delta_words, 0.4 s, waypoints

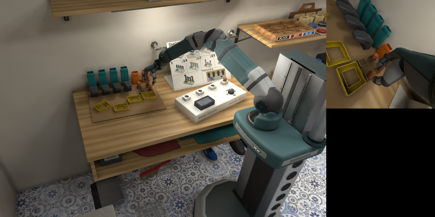R -66 873 1369, 0 100 0, -70 0 71, 34, tips 14 22 124, 24 71 125, 6 72 125. Base. Camera 1751, 1 62 78, 100 -1 0

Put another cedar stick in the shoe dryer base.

R down 29 away 1 tipaway 0 open 1t500500500i500500500m500500500 B500500500
